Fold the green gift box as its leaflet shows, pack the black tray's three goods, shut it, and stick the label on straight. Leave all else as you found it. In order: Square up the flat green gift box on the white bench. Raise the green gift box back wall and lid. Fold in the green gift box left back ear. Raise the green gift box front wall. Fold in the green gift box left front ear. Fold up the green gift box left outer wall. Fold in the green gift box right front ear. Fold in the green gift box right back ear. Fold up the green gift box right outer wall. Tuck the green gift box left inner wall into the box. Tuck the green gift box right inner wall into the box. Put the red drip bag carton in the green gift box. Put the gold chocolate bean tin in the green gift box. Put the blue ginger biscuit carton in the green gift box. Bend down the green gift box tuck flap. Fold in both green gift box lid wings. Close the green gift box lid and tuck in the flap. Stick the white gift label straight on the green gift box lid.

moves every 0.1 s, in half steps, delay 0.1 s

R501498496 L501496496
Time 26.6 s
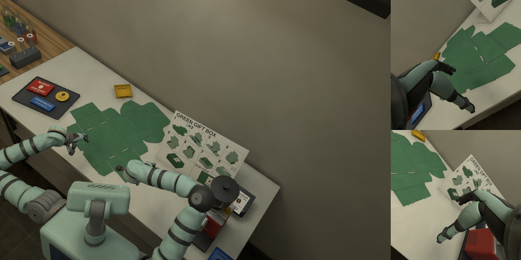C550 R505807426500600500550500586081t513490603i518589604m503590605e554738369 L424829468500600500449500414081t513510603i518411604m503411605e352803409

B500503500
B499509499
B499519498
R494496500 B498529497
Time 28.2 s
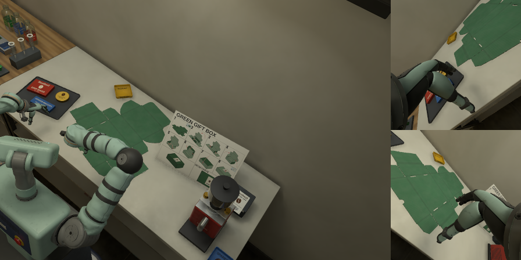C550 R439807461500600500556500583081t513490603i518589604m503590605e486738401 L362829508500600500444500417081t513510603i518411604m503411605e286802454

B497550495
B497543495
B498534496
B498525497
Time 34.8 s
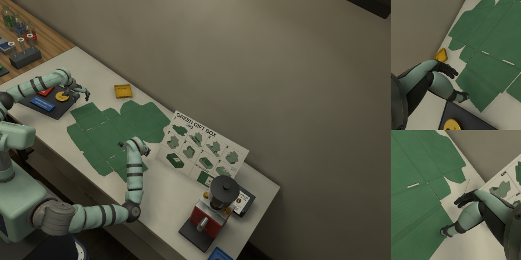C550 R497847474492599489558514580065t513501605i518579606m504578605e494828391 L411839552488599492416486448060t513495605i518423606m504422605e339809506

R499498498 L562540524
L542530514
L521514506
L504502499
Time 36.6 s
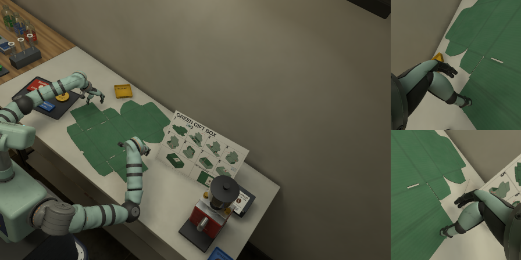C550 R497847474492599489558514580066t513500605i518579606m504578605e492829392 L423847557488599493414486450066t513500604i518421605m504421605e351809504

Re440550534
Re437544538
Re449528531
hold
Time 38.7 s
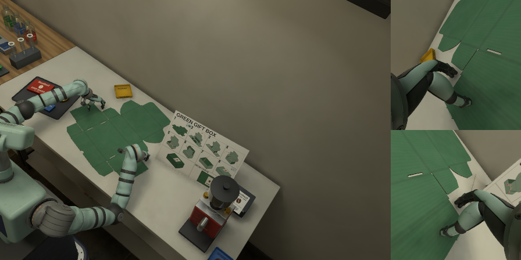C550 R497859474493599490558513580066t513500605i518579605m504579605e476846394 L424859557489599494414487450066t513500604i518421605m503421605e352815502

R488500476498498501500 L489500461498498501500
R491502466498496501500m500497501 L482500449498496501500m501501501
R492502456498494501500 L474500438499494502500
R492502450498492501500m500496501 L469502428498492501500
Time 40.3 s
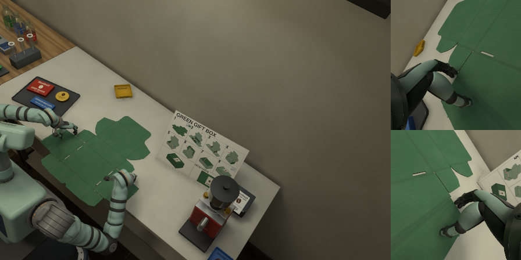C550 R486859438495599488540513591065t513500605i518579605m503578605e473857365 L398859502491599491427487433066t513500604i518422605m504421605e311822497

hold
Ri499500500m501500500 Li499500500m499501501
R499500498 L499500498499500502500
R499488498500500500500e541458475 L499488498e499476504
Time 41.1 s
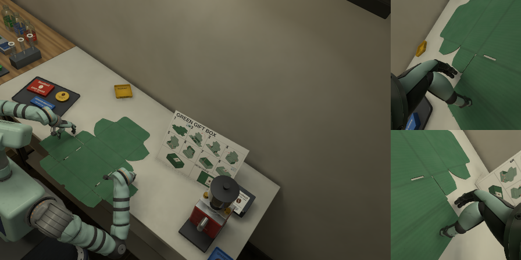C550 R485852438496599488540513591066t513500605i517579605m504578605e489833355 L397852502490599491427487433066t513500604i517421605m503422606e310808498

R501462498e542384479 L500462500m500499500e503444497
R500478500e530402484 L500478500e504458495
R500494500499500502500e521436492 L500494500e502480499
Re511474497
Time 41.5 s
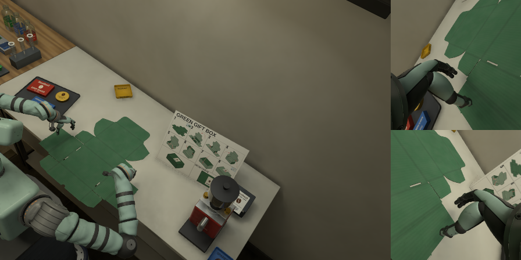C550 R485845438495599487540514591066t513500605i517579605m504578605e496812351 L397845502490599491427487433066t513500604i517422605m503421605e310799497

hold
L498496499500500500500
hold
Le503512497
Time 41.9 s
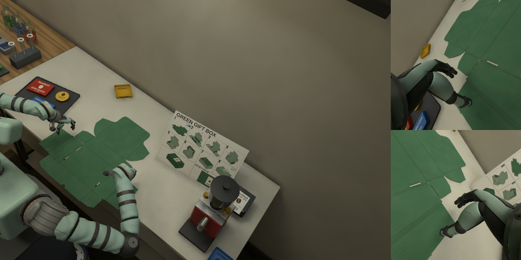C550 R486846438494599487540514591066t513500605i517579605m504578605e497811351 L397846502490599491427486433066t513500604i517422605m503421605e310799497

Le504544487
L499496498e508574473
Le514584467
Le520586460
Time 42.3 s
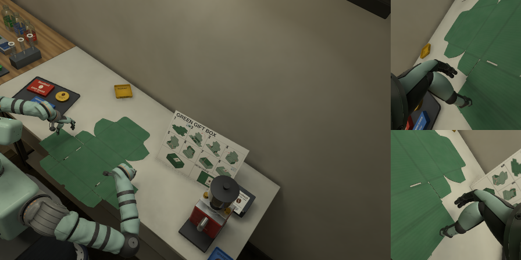C550 R486846438494599487540514591066t513500605i517579605m504578605e497812351 L397846502490599491427486433066t513500604i517422605m503421605e311812492

Le528586454
Le529570457
hold
hold
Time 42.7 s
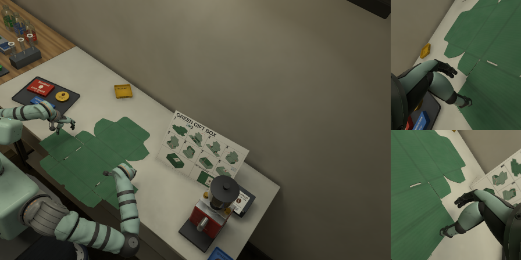C550 R486846438494599487540514591066t513500605i517579605m504578605e497811351 L397846502490599490427486433066t513500604i517422605m503421605e315826484

hold
Re495510503
Re479540506
Re461570513
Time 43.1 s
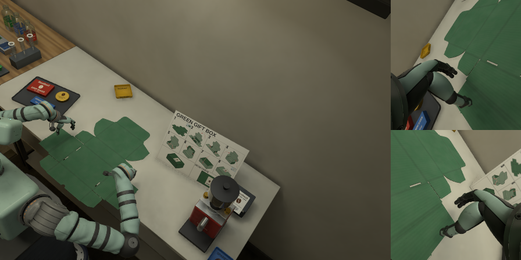C550 R486846438494599487540514591066t513500605i517579605m504578605e496812351 L397846502490599491427486433066t513500604i517422605m503421605e315826484

Re446584520
Re438582528
R498496499e431578536
Re427572543 L498498499
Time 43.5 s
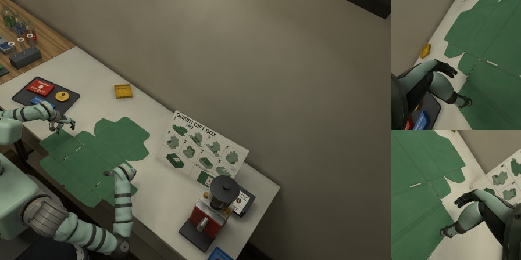C550 R486846438494599487539514591066t513500605i517579605m504578605e482833357 L397846502490599491427486433066t513500604i517422605m503421605e315826484

Re423564548
Re443540537
R499498498
hold
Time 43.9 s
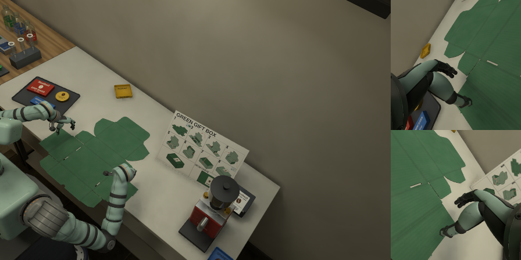C550 R485846438494599487540514591066t513500605i517579605m504578605e470842363 L397846502490599491427486433066t513500604i517422605m503421605e315826484

hold
hold
R472498509508502509500t500502500i500497500m499497500 L506496516499498483500e494518484
R442502520518504518500t500503500m500499500 L511494534496496463500e483532466
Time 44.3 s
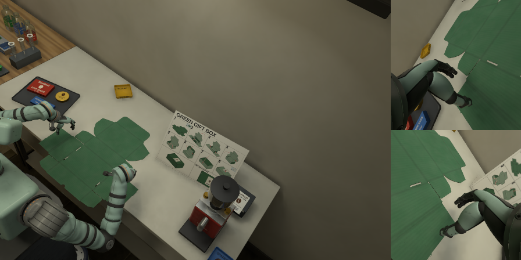C550 R485846438494599488540514591066t513500605i517579605m504578605e469843364 L398846502491599491427487433066t513500604i517422605m503421605e315827483

R418504530524506526500t500516500i500489500m500495499 L513492550496494449500
R402504534528508531500t500503500i500498500m500498500e426536505 L515492561497492439500
R396506534532508534500t500512500i500491500m500494500 L518494566496490434500
R397508537532510534500t500495499i500503500m500500501e432526482 L520494566496488434500
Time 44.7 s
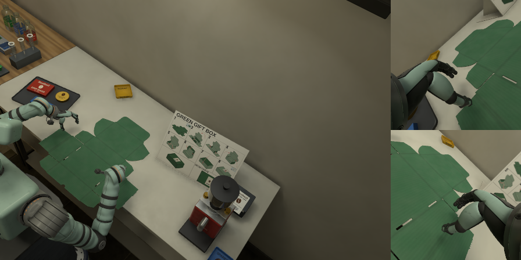C550 R465847446473596507542505590052t513509605i517572605m504574605e454850364 L403845514531594487430513429066t513500604i517422605m503421605e311836473

R397508537532510534500t500495500m500501500e458516467 L523498563492488435500
R397508537534508535500m500502500e466510461 L526502560485488437500
R397510537533508537500e463510462 L528512548468490447500
R397512537531508536500e472506467 L530520534451494461500
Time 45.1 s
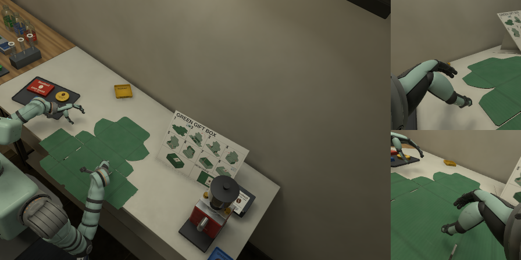C550 R442849455451581532549495587056t513505605i517574605m504574605e445853357 L409844528571568483448534422066t513500604i517422605m503421605e316841468

R398512535532508534500e469506472 L531524522441498472500
R406514531528508531500e469504478 L530526511439500480500
R429528523522506525500e488500484 L527524506444502484500
R454542514516504517500e496500484 L524520503452502486500
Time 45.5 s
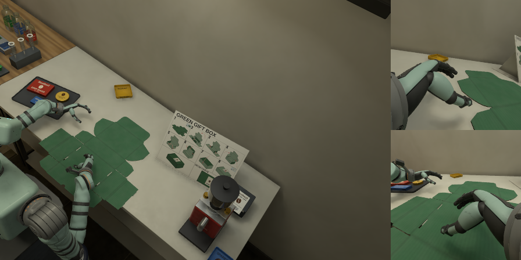C550 R420852464437559550556490582057t513504605i517574605m504574605e439854352 L416849532582540459453507412066t513500604i517422605m503421605e325840471

R478544504 L515510500471502493500
R494536498
R499520498
hold
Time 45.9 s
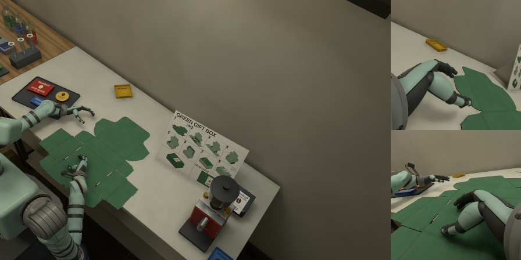C550 R416860465434553554558489581057t515504605i517574605m504574605e438854350 L419851532583528452452493412066t513500604i517422605m503421605e328839473

Rt497500499 L500498500
Rm498499500
Rt496499499
Rt495500500
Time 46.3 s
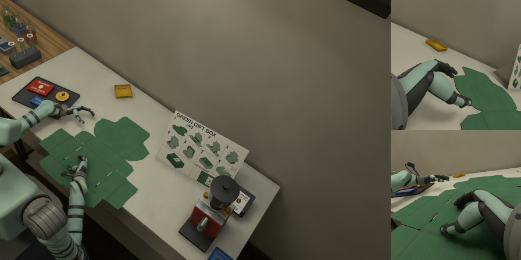C550 R416860465434552554558489581057t515505604i517574605m505575605e439854350 L419851532583528452452493412066t513500604i517422605m503421605e328839473

Rm497499500
Rt494500500 L501498498
Rm497498501
Rt494500500
Rt493500500
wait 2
R499504498506500493500t493500499 L508508494
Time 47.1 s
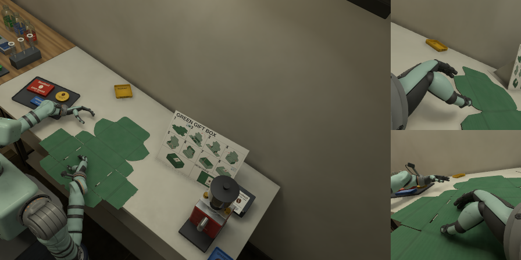C550 R416860465434552554558488581057t514505605i517574605m504575605e438854350 L419852532583528452452493412066t513500604i517422605m503421605e328839473

R499504496514500487500t492500499 L513520491
R497502495522498483500m498498500 L514518489
R497502495524500482500 L512512489
R497502495524500482500t491500499m500499499 L514506489
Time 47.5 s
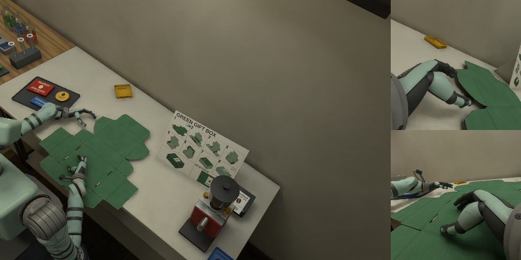C550 R416859464439550562555471578057t515504604i517574605m502574606e438854347 L422856530583528452452493412066t513500604i517422605m503421605e331840471

R497504495522500482500t490500499 L513500491
R499504498 L508496494
R501504498504500495500t489500499m501500500 L509496492498502499500
L538498478490518497500
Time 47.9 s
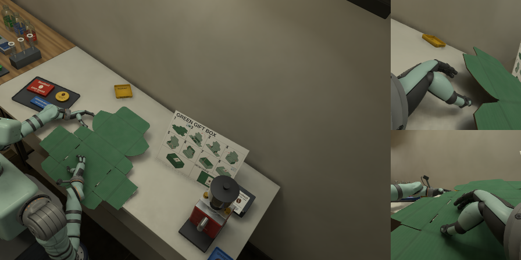C550 R415859464443548567553460575057t515505604i517574605m502574605e438854345 L423856529583528452452493412066t513500604i517422605m503421605e332841471

Rt489500499 L570496460483536495500
Rt489499499 L581494451481536494500
L574492453482528497500
R504506501493500504500t488499499 L546496472489516501500
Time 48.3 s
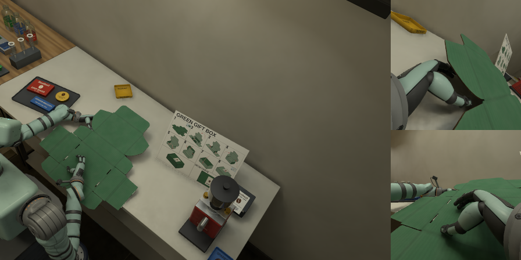C550 R415859464443548567553459575057t514505604i517574605m503573605e438853345 L439855518570516430432484429066t513500604i517422605m503421605e348834476

R503506503483500509500 L517498492496504501500
R505506504478500512500 L501490496496500499500
R505508504475500514500t488499499m499500501 L494478492496500499500
R505510504475500514500 L488470484496500499500
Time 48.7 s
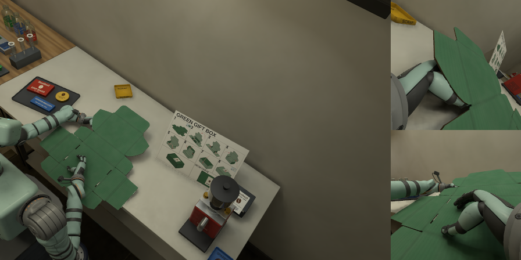C550 R416859464438550560556476579057t510504604i517574605m505574604e438854347 L441853517568514428430482431065t512499604i517422605m503421605e349834476

R503512503478498512500t491500499m498501501 L485466479494498498500
R503514503483498508500t494500499 L479466471492498498500
R501516502t500499500i500499500m496500501 L473466463492500498500t502504500
R499518502494500500500t504505500i500496500m496499501 L469468456t503505500
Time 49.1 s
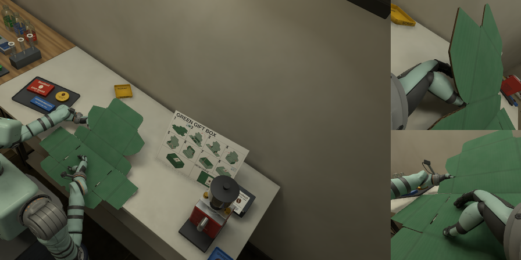C550 R416859465434551555557487581057t508504604i518574605m507573604e439854350 L436846511569509428431479431062t511496605i517422605m503421605e340838473

R500520500t504511500i500493500m496497501 L467474451t502506500
Rt503513500i500493500 L463482447t503507499
Rt500508500i500497500m496498501 L461490447t505507499
Rt498502500i500501500 L465500450501502502500
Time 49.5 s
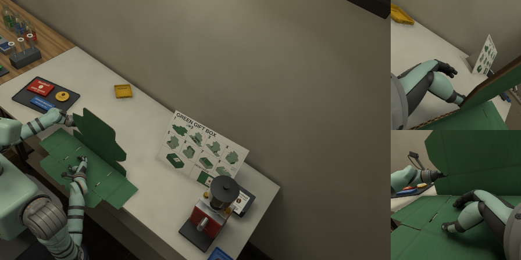C550 R416860465434552555557488581047t516511605i518567605m507574605e439854349 L430843501569509428431479431063t512497605i517422605m503421605e330842468

Rt496498500i500504500m497499500 L467508455503502503500t503507499
Rt496497500 L470514460503500503500
Rt496496500i500503500 L474516467505500506500t500506499
Rt496495500i500502500m497500501 L480514475505502506500t498505499e482508478
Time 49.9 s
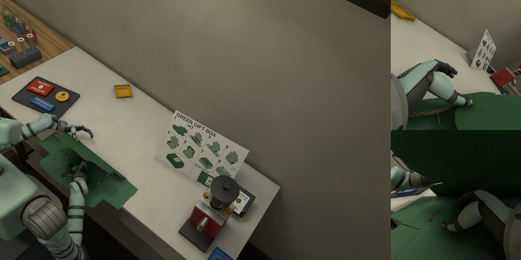C550 R416860465434552554557488581048t517512605i518571605m507574605e439854350 L422846491569514429432479430067t516501605i517422605m503421605e319845461

Ri500502500 L489512482503502503500t497504499e491508483
L499500496500500500500t496503499
Rt496494500 L509488513499500498500
Ri500501500 L523478534495500494500t496501500
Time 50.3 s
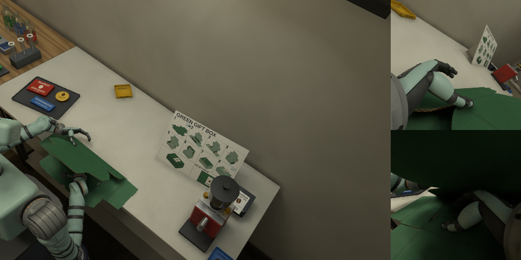C550 R416860465434552555557488581049t517512605i518572605m507574605e439854350 L422847490568514428431479430069t515503604i517422605m503421605e319846460

L537474551492500491500t496500500
L543482559493500494500t497499500
L545492561t498498500
L543506559
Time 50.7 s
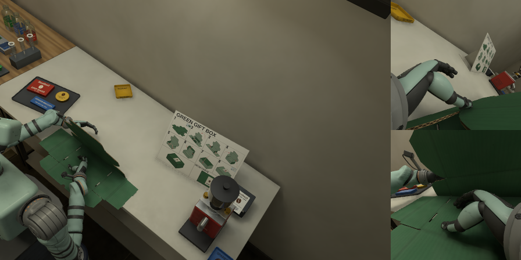C550 R416860465434552555557488581050t517511605i518573605m507573605e439854350 L431843503568508427430479432068t512502604i517422605m503421605e330842469

L538516555t499499500
L522522552504498501500t500499500
L503524553506498502500t501499500
L480524555506500502500
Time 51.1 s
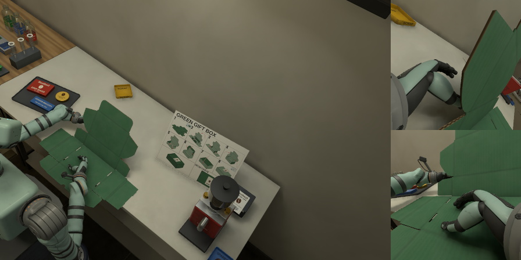C550 R416860465434552555557488581050t517511605i518573605m507573605e439854350 L436847513568509428430480431067t511501604i517422605m503421605e339838474

L460522557506500502500
L449516554514504502500
L445508546523510500500
L455500526538520499500
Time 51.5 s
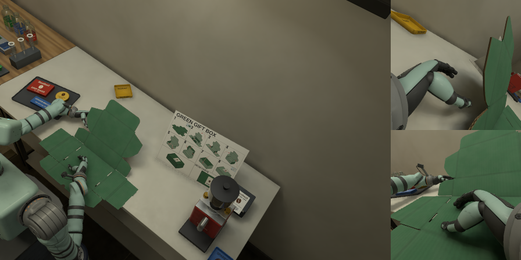C550 R416860465434552555557488581050t517511605i518573605m507573605e439854350 L425852526565517426427487432067t512501604i517422605m503421605e342830482

L467494507554530499500
L474492496561534499500
L476492495561534499500
L474494495559534497500
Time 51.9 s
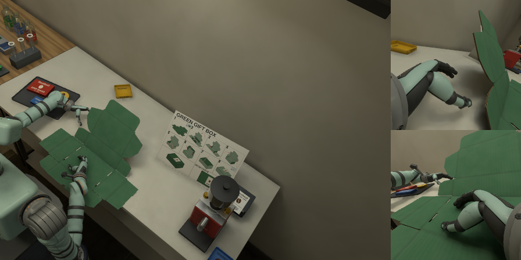C550 R416860465434552555557488581050t517511605i518573605m507573605e439854350 L418853527548549427413513452067t512501604i517422605m503421605e342826486

L474492495559534497500
L474492495561534499500
L475494493561534499500
L473494492559534497500
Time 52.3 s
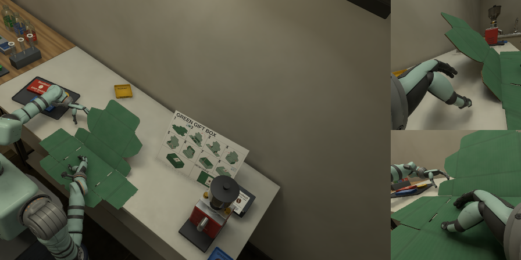C550 R416860465434552555557488581050t517511605i518573605m507573605e439854350 L413853527534575444406529481067t512501604i517422605m503421605e340825487

L474496490559534497500
L474496490557534498500
L476498491552532499500
L481498492542524498500
